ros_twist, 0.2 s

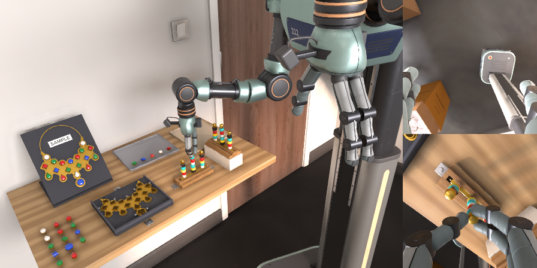R 421 -221 110, 0 0 -100, -39 -92 0, 3, tips 0 -10 145, 12 10 146, -12 12 147. L 349 385 495, 0 0 -100, 0 -100 0, 126, tips 0 75 145, 12 -74 147, -12 -74 147. Base. Camera 630 745 739, -22 -84 -49, -95 29 -8

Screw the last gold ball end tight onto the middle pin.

right_twist: {linear: {x: 0.006, y: -0.005, z: -0.002}, angular: {x: -0.01, y: 0.00, z: -2.11}}
right_gripper: {position: 0.000}
right_thumb: {thumb_x: 0.000, thumb_y: 0.000, thumb_z: 0.000}
right_index: {index_x: 0.000, index_y: 0.000, index_z: 0.000}
right_middle: {middle_x: 0.000, middle_y: 0.000, middle_z: 0.000}
left_twist: {linear: {x: 0.000, y: 0.000, z: 0.000}, angular: {x: 0.00, y: 0.00, z: 0.00}}
left_gripper: {position: 0.126}
left_thumb: {thumb_x: 0.000, thumb_y: 0.000, thumb_z: 0.000}
left_index: {index_x: 0.000, index_y: 0.000, index_z: 0.000}
left_middle: {middle_x: 0.000, middle_y: 0.000, middle_z: 0.000}
cmd_vel: {linear: {x: 0.000, y: 0.000}, angular: {z: 0.00}}
